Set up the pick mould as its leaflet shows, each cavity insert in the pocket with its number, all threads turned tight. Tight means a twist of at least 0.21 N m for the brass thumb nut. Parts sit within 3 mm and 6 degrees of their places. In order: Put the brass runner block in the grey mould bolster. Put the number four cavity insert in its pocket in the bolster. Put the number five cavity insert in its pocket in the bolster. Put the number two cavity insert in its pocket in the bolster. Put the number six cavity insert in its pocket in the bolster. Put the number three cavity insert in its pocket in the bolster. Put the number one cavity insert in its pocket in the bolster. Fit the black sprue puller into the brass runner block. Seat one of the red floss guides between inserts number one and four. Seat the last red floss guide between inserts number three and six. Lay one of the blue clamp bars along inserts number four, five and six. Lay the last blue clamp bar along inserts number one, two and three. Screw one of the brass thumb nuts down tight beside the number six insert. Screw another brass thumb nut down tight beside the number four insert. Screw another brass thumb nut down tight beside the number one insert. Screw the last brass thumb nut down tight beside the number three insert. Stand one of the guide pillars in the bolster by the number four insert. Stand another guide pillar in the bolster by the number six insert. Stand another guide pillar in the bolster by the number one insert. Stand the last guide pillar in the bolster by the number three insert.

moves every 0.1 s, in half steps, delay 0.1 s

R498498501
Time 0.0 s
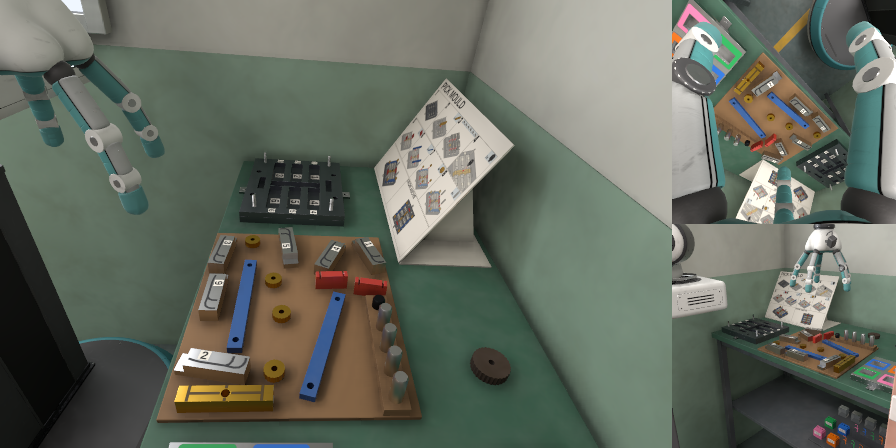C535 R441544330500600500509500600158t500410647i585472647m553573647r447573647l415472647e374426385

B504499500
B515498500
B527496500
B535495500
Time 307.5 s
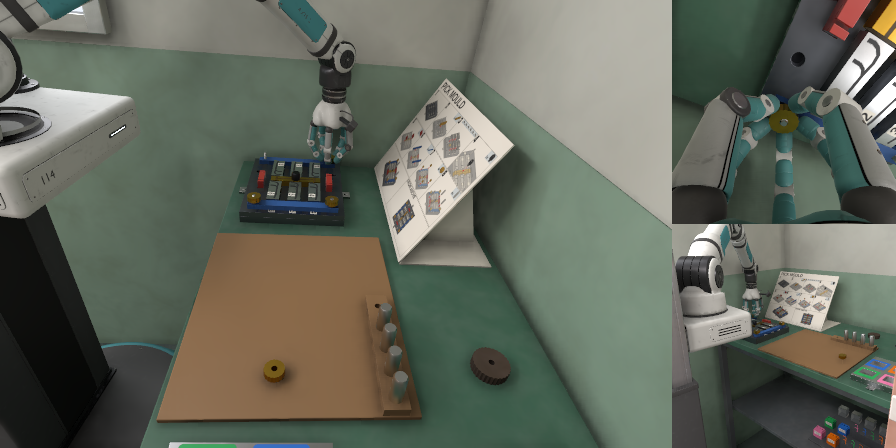C535 R504612497500600500412500547026t500479647i520493646m512517647r488517647l480493646e436494442

R499496498500568500500t500509495i488504493m492490493r507490493l511504493
R499496498500584500500t500510495i487505493m491489493r507488493l512504493
R497494500500596500500m491488492l513504493
R497494500500594500500t500511494i486506492m490488491r508486492l514504492
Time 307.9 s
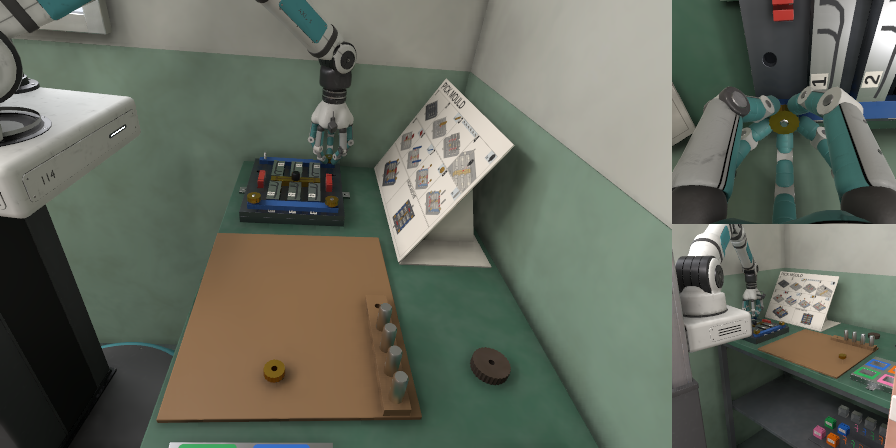C535 R504612497500600500450500587024t500480646i519493646m513516646r489517646l481494645e436494442

R499496498500586500500t500513493i483507490m487486490r509484490l517504491
R496496498500576500500t500515491i482509488m484486488r508481488l519503489
R496494498500566497500t500517490i481512487m481486486r508478486l522500488
R499494498500556497500i483515488m480488487l523496488
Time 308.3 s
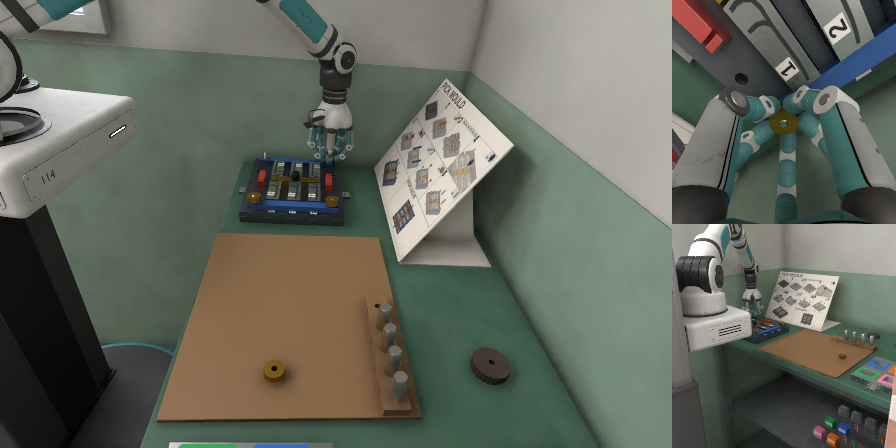C535 R504612496500600500508500600023t500480646i516489645m516512645r492518645l480499645e436494442

R499494498500550500500t500517490i483516487m478488486r506476486l525495487
R499494498500544500500i483517487m477488486r506475485l525494486
R499494498500538500500i484518487m476489485l526493486
R499494498500528500500i484519487r505474485l526491486
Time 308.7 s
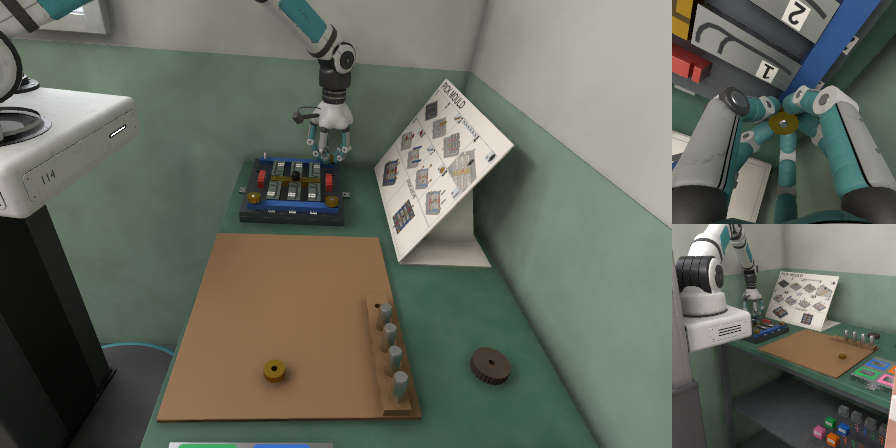C535 R504612497500600500542500591023t500481646i516489644m516512645r492518645l480499645e436494442

R499494498500518500500m475490485r504474485
R499494498502514499500i484520487m474490485l527490485
R499494498502514499500
R499494498500514500500i484520487m474491485r505474485l527490485
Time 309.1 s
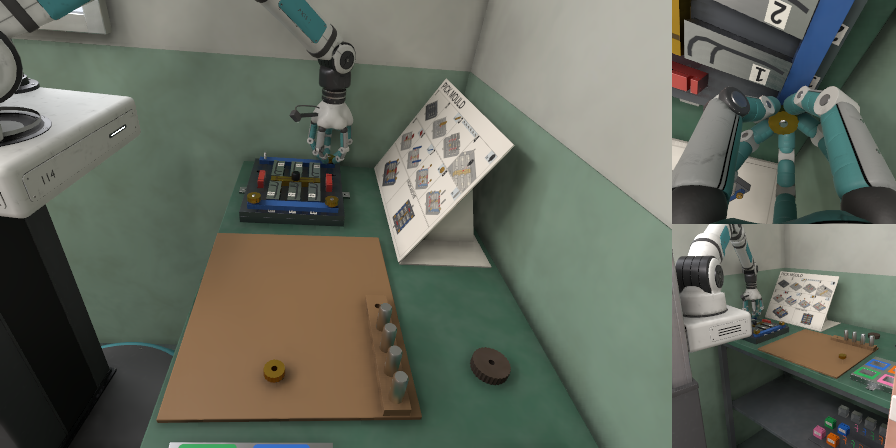C535 R504612497500600500552500585023t500480646i517491645m515512645r491517645l480497645e436494442

R499494498500514500500
R499494498500514500500
R499494498500514500500i483518486m473491485l528491484
R499498498500496500500
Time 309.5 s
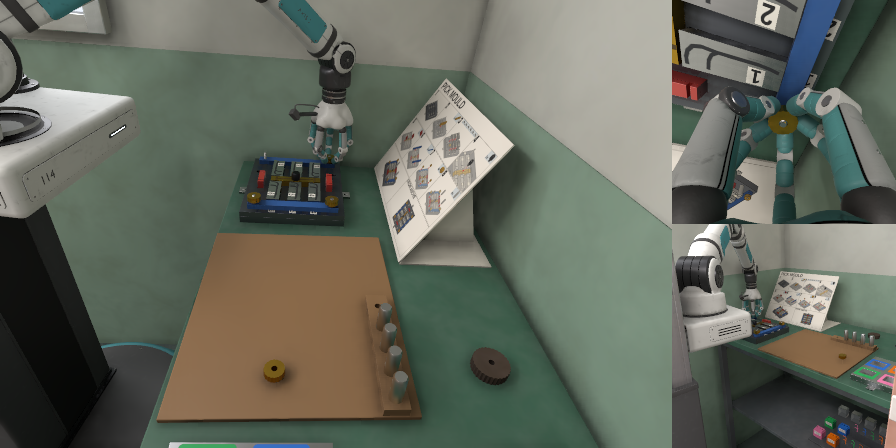C535 R504612497500600499559500581023t500480646i518493645m514513645r489516645l480495645e436494442

hold
R498496497
Rt501518489i483515487m474491485
hold
Rt500511494i489509493m485492491r507486492l518499491
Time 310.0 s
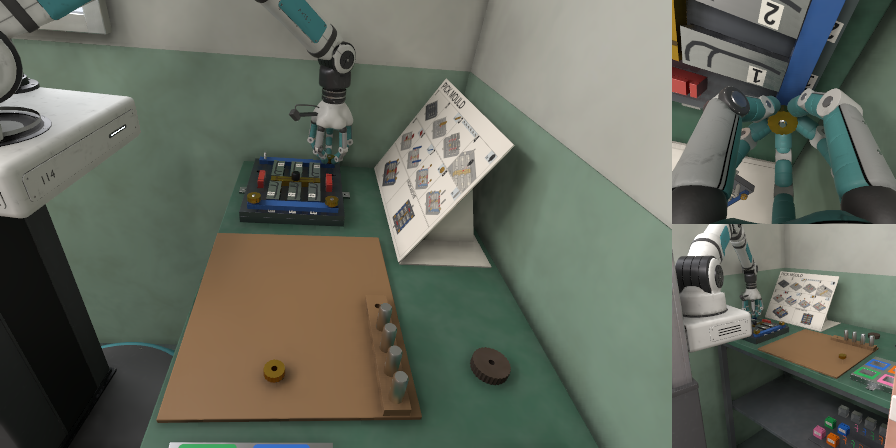C535 R504612497500600499555500583023t500480646i518495645m513514645r488516645l480494645e436494442

Rt500502499i498502499m497499499r501497499l503499499
R498498497500500500500t500499500i501500500m500501500r499500500l500499500
R498498497500494500500m500501500r499500500l500499500
R498498497500482500500t500499500l500499500
R499498498500460500500i501501499m499501499r499500499l499499499
R499498498500438500500t500497499i502500499m500502499r498502499l497498499
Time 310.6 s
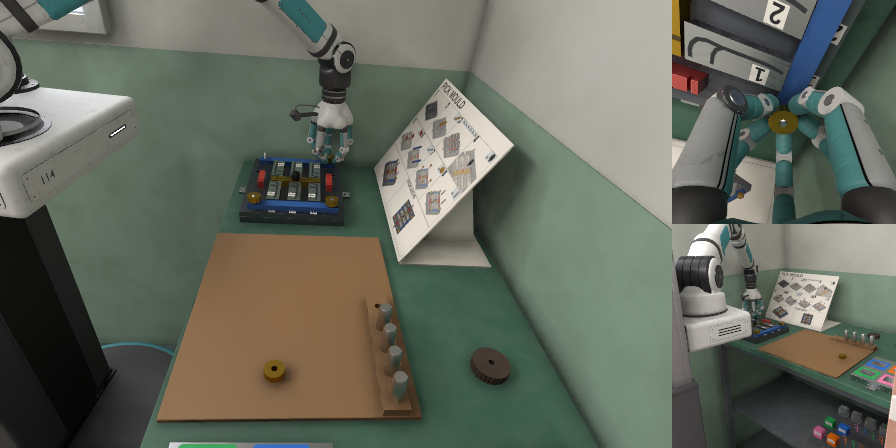C535 R504612497500600500550500587027t500478646i520494645m515515646r487518646l478494646e436494442

R498498497500418500500i502499499m501502499
R496498498500406500500i502499500m501502500l499499501
R497498500500400500500i501499500m501501500
R497498500500404500500t500500501i500499501m501501501
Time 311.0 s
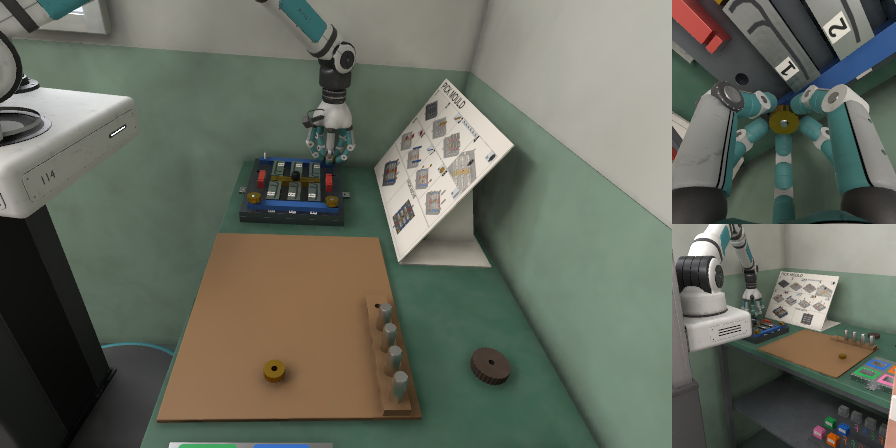C535 R504612496500600500494500600032t500475645i522494645m515517645r485519645l476492645e436494442

R498498497500418500500t500499501i501499501m500502501r500501501l499500500
R498496497500440500500i502499501m500503501
R499496498500470500500i502499501r499502501
hold
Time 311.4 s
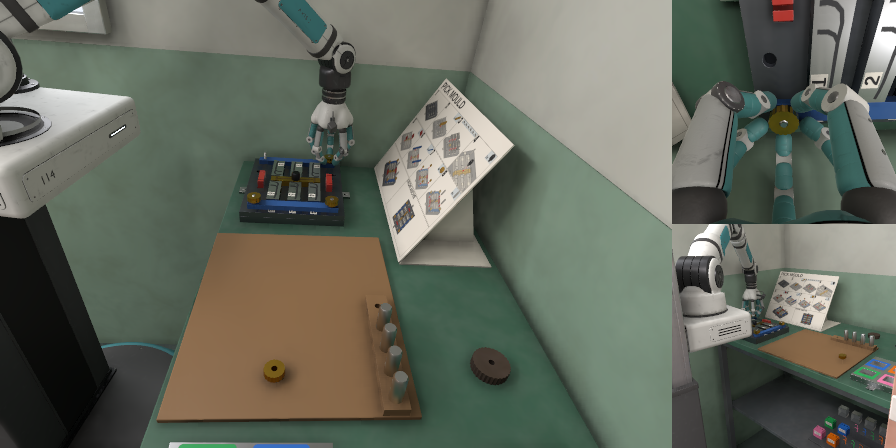C535 R504612496500600500438500579034t500475646i524493646m515519646r485520646l476492646e436494442

hold
Rr500500501
Rt500504500i497501500m498497500r503497500l503501500
Ri496501500r503496500
R496496498500504500500t500504500i496501500m497497500r503495499l504501500
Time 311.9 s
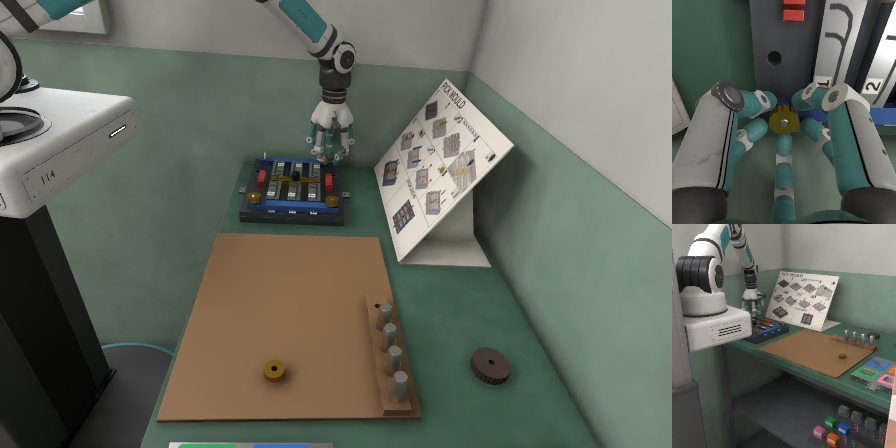C535 R504612497500600499436500577035t500475646i525492646m515520646r485521647l476492646e436494442

R496496498500518500500t500504500i496501500m497497500r503496500l504501500
R497498500500530500500t500499500i496501500m498497500
R499498498502536499500t500503498i496501498m498497498r503496497l504501498
R499498498502538499500t500511495i487505493m491489493r508488492l513503493
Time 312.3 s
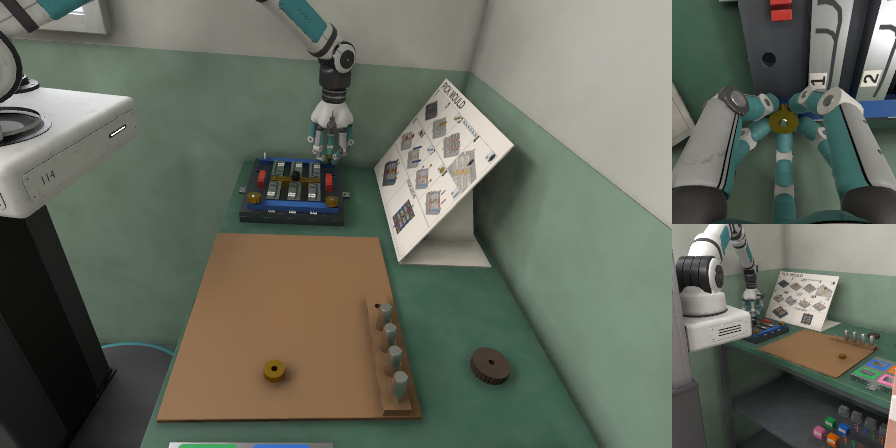C535 R504612497500600499445500584027t500478647i520493647m513517647r488518647l479494646e436494442

R499498498500538500500t500514493i484507490m488487490r509485490l517504491
R499496498500536500500t500514493i482509489m487486489r509483489l519503490
R497496500500536500500t500515491i480511487m485484487r509480487l521502488
R496496498500538500500t500517490i479513485m482483485r509478485l523500486
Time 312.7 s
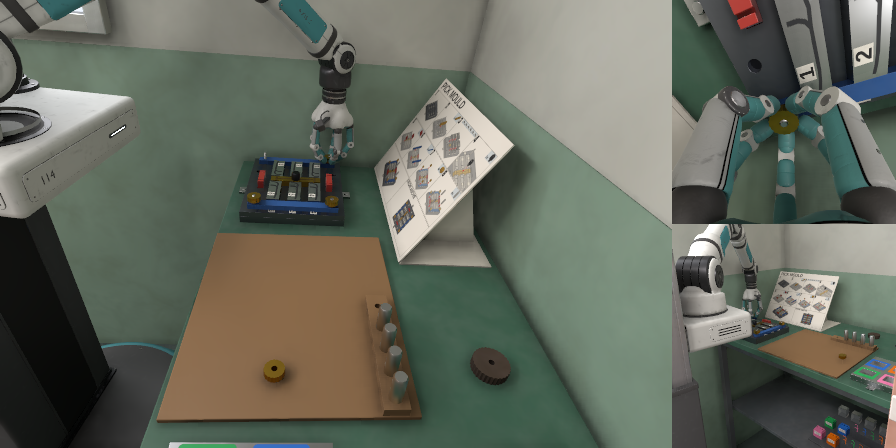C535 R504612497500600500470500596024t500480646i518491646m514514646r491517645l480497645e436494442

R496496498500538500500t500518490i478515484m480484485r508476485l525498486
R496494498500538500500i479517484m479484484r507475485l525496485
R497494500502530499500i480519484m478485484r505474484l526495485
R499494498502520499500i482520485m478486485r504472485
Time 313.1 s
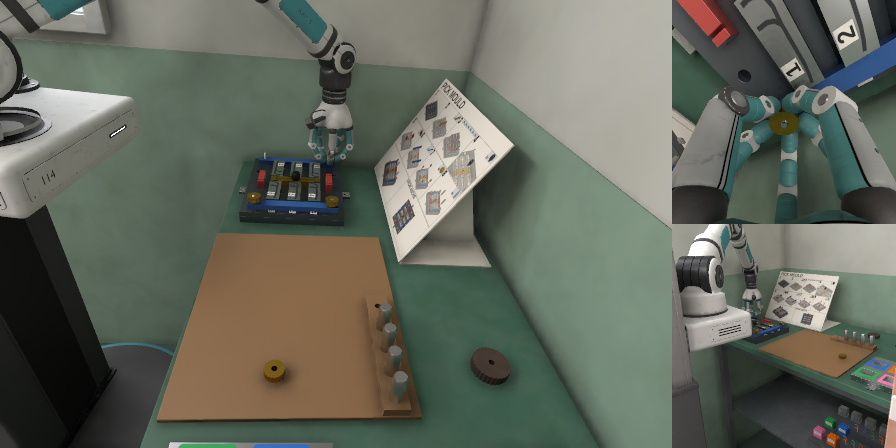C535 R504612496500600499497501600023t500481645i516489645m515512645r494519645l480498645e436494442

R499494498500514500500i483520485m477488485r503472484l527494485
R499494498500514500500m477489486r502471485l527493485
R499494498500514500500i482517486m477491486r501471484
R500494497500514500500i483517486r500470484l528492484
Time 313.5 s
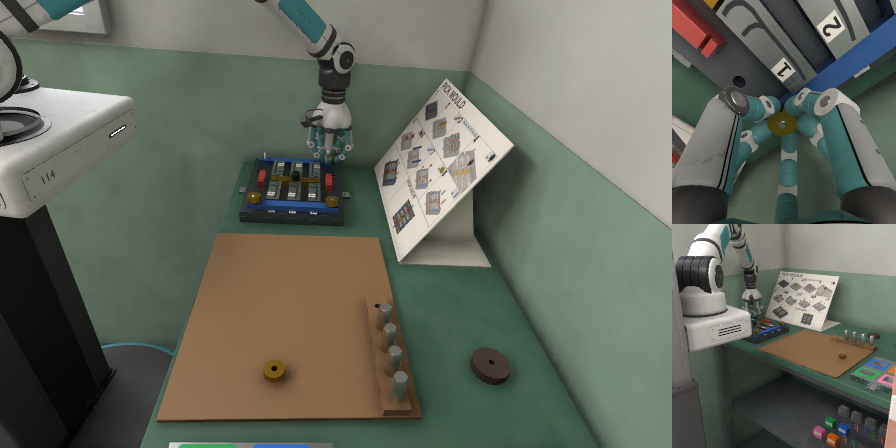C535 R503612497500600499509501600022t500480646i516492645m514511644r494519645l479498645e436494442

R499498498500496500500m477492487l529491484
Rt501517490i484518487m476493487r499469484
hold
hold
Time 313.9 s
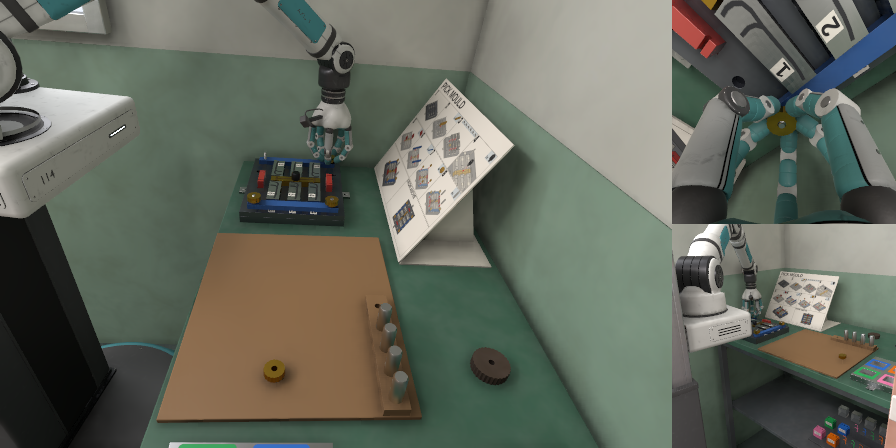C535 R503612497500600499508501600022t500480646i517494645m513511644r493518645l479494646e436494443

Rt501518489i484515487m478493487r499470483l529495483
Rt501511494i490509493m489493493r502481491l517501491
Rt500502499i498502499m498499499r500497499l503500499
Rt500499500i501500500m501500500r500501500l499500500
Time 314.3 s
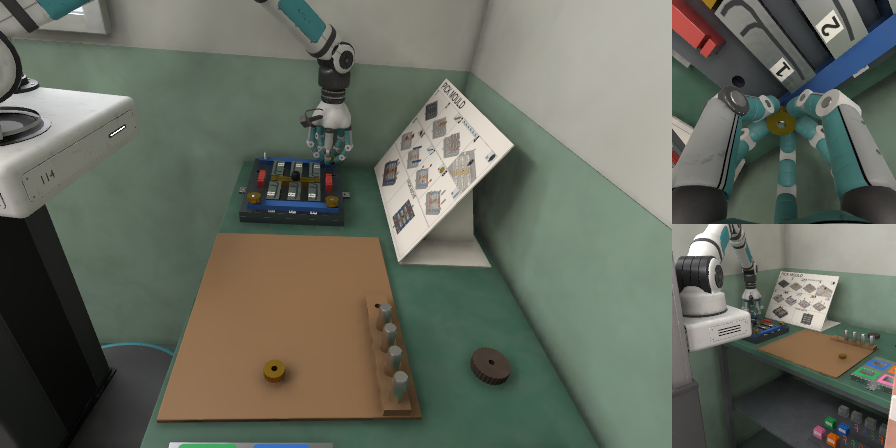C535 R503612497500600499507501600022t500479646i517494645m513512644r493518645l479494646e436494443

Rr499500500
R498498497t500499500i500501500m499501500r498500500
Ri500501500m499501500l500499500
Rt500497500i503500500m500503500r496501500l497498500
Ri503500499m500503499
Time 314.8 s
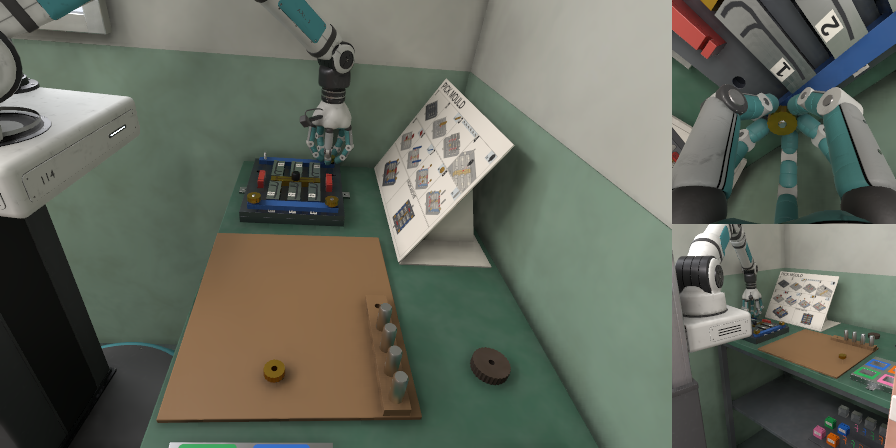C535 R503612497500600499509501600027t500478646i519493645m515513645r493521646l477494646e436494442

Ri503500499m500503499r497501499
Ri501500500m500501500r499501500l500499500
Rm501501500l501500500
Rt500499500i502499501m501503501r498500501
Ri503499501m501504501r496500501l500500501
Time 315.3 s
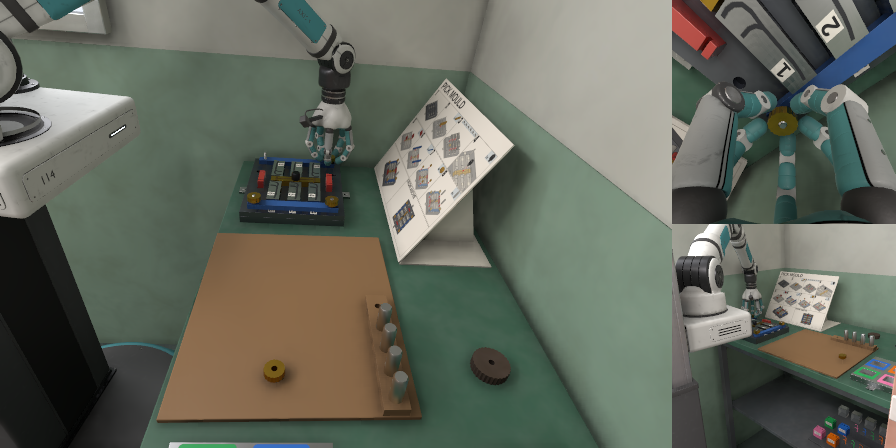C535 R503612496500600499509501600032t500475646i522493645m515517645r489522646l475492646e436494442

Rm500504502
Rt500499500i502499501
R499494498m500502501r498500501
R499488498
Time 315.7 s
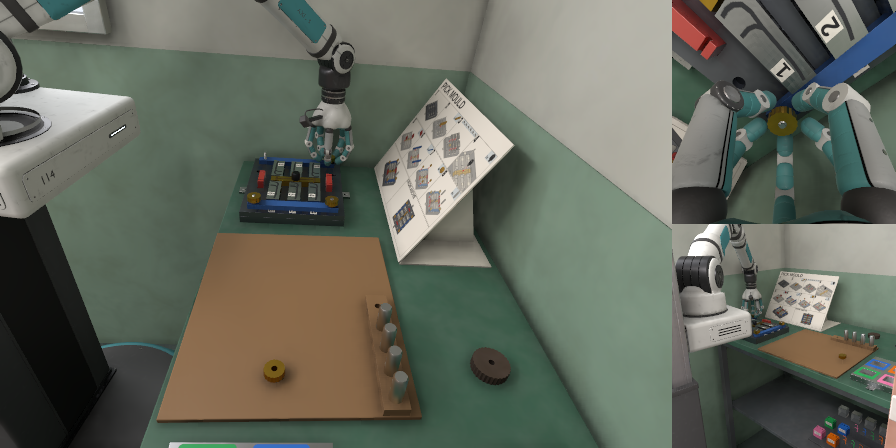C535 R503612497500600499509501600036t500474646i525492646m516521647r486522646l475492647e436494442

R498480497r499500500
R496468491
R495460476502500499500
R494462453
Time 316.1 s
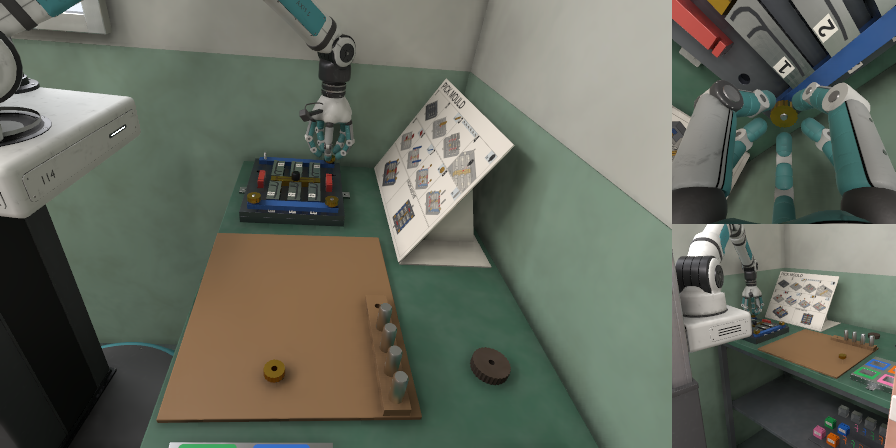C535 R503607495500600499509501600037t500473646i525492646m516522647r484522647l475492647e435492441

R491472428
R486484404501498502500
R485494388
R484498379500498500500
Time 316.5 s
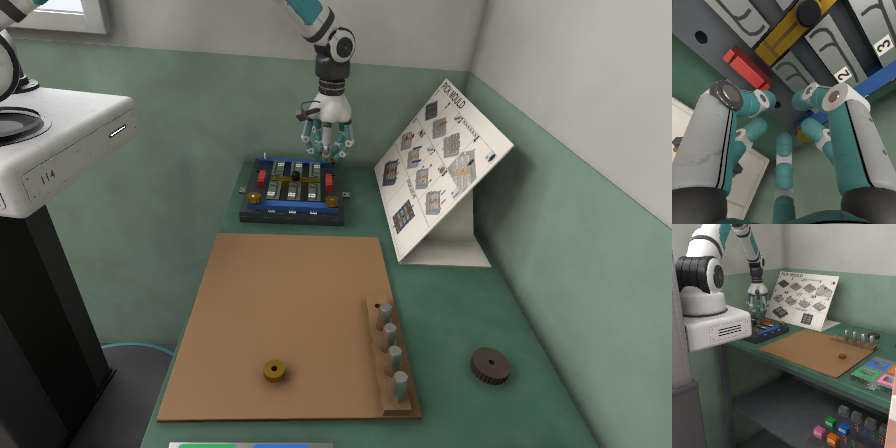C535 R501603478500600501508499600037t500473646i525492646m516522647r484522647l475492647e433481433

R484498377
R483498375497498500500
R483498375498496501500
R482498378
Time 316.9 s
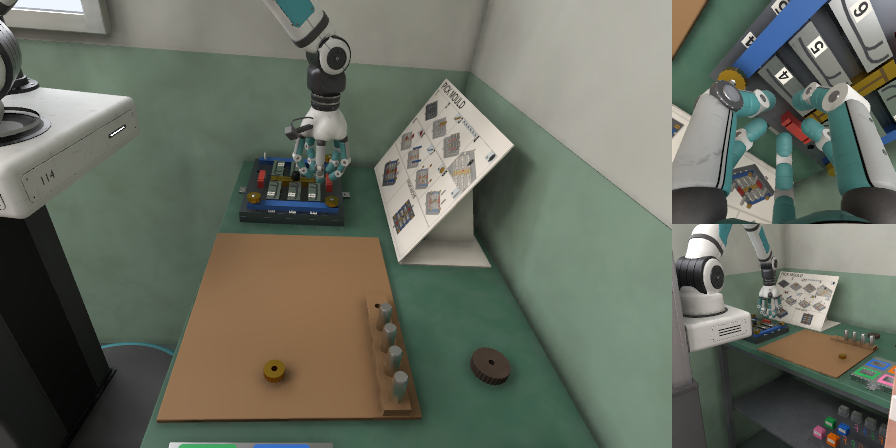C535 R498603452500600500506500600037t500473646i525492646m516522647r484522647l475492647e430472420

R484498377
R484498377499498498500
R484498377
R484498377498498501500
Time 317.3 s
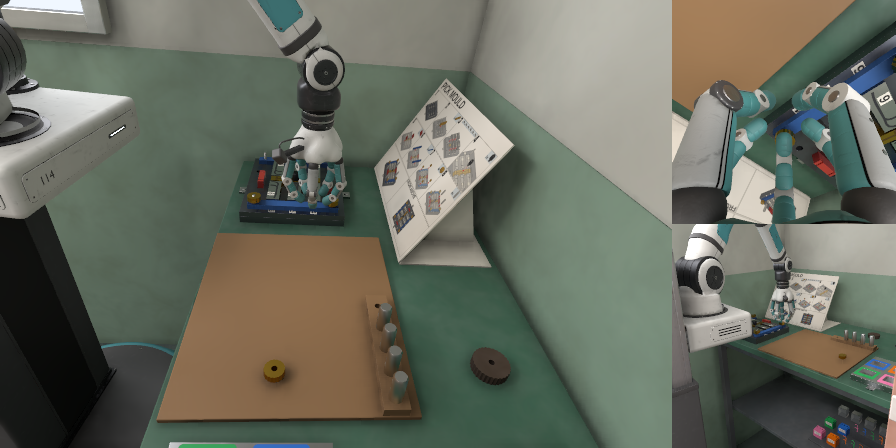C535 R495603425500600501505499600037t500473646i525492646m516522647r484522647l475492647e427467408

R483498375498498501500
R484498377
R484498377499498498500
R484500377
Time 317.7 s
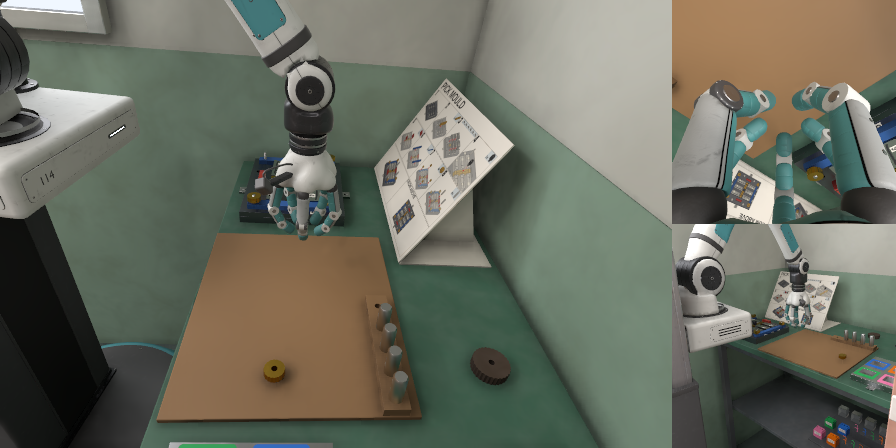C535 R492603398500600501504499600037t500473646i525492646m516522647r484522647l475492647e425464397

R482500378498498501500
R484498377498498501500
R484498377497498500500
R484500377497498500500
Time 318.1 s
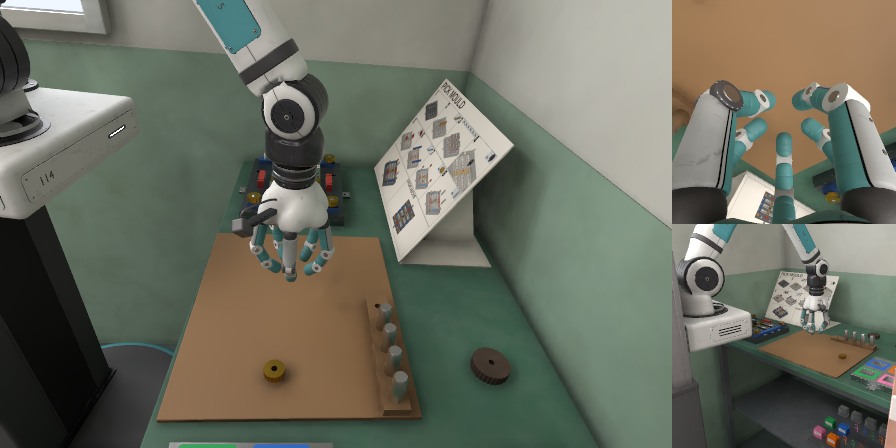C535 R489603371500600501502499600037t500473646i525492646m516522647r484522647l475492647e424463385

R484504379
R485514388500498500500
R488526403
R493534427497498500500
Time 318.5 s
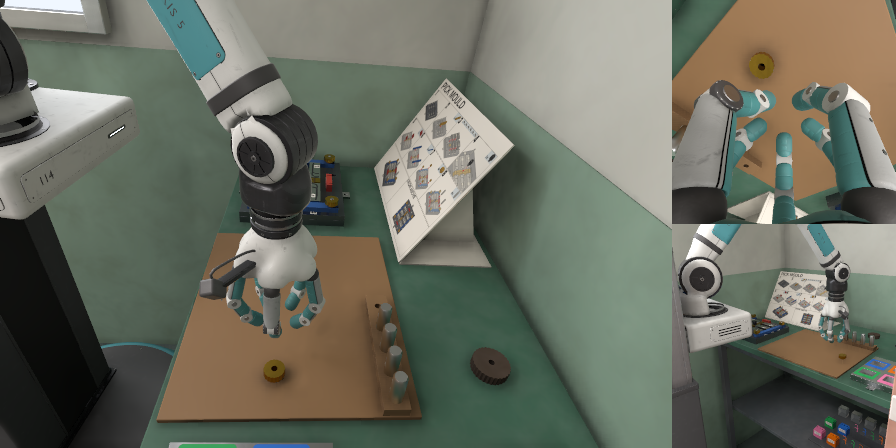C535 R486605346500600501500499600037t500473646i525492646m516522647r484522647l475492647e424465374

R494534453497498500500
R494526477
R497516492
hold
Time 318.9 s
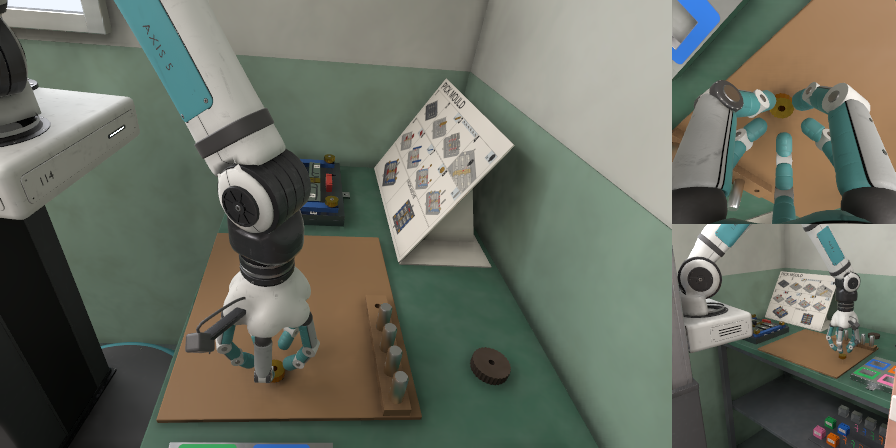C535 R485612337500600500499500600037t500473646i525492646m516522647r484522647l475492647e427470367

hold
hold
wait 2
R498500504
hold
